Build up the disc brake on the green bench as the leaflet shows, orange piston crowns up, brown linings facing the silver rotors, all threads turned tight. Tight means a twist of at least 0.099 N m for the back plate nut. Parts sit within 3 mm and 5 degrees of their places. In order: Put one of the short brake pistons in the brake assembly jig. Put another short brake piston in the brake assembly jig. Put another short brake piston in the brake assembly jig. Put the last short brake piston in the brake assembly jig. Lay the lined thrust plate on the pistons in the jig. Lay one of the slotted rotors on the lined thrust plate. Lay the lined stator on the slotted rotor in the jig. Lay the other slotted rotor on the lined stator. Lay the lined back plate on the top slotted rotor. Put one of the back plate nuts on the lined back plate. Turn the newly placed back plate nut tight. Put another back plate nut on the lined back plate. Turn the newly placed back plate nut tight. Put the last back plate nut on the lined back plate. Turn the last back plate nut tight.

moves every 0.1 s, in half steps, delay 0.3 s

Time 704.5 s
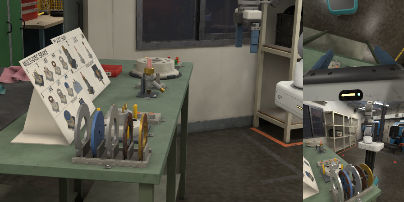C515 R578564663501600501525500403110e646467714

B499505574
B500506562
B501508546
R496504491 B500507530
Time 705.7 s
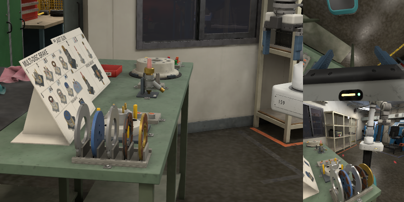C515 R595564632500600501556500417110e644467703

B542501484
B536501484
B526501484
B515501484
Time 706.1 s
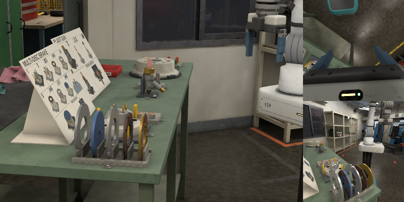C515 R580564621501600501556500417110e629467692

hold
R505498502
hold
hold
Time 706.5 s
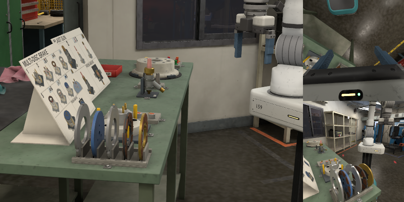C515 R572564616501600501556500417110e620467686

hold
hold
hold
hold
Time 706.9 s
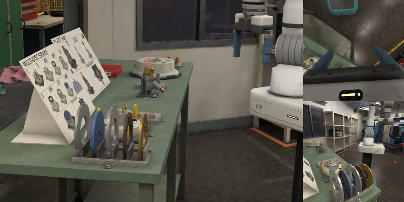C515 R571564617501600501555500416110e619467686

hold
hold
R486512516500500500460 B500500500
R468526534500500500460
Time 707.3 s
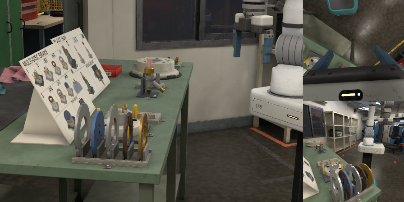C515 R571564617501600501555500416110e619467686

R444544559500498500460
R429556573500498500460
R422564583500498500460
R421564584501498502461
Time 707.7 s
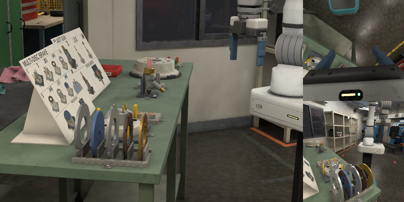C515 R567568621501600500555500416095e619467686

R419564584
R420564586501498502500
R420564586501498502500
R421564584501496502500
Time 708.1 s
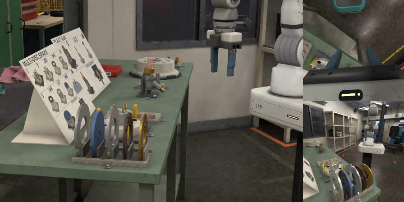C515 R551580638501600500556499417059e613467684

R421564584
R419564584
R417564585503498501500
R420566586
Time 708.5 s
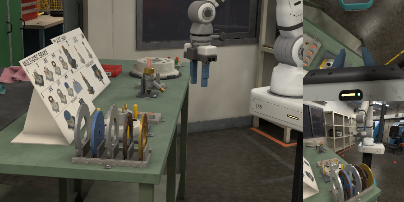C515 R535593655501600499558499418042e599470682

R419566584501498502500
R419564584501498502500
R421562584501496502500
R425560579
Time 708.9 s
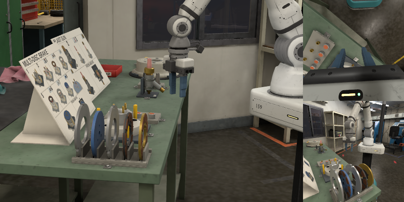C515 R519607672501600500559499419042e581477684

R441548562
R459532543
R478514520
R492504506
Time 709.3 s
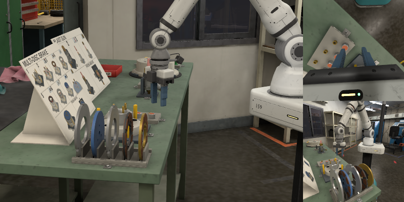C515 R504619688501600500560499420042e564487690

hold
hold
R499502498501488502500
R499506498501474502500
R500512496501458502500
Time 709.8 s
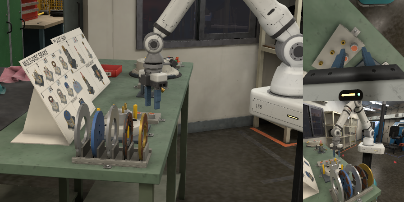C515 R500622692501600500560500420042e558491693

R497518495500452500500
R497524495500460500500
R498528496500476500500
R500526500
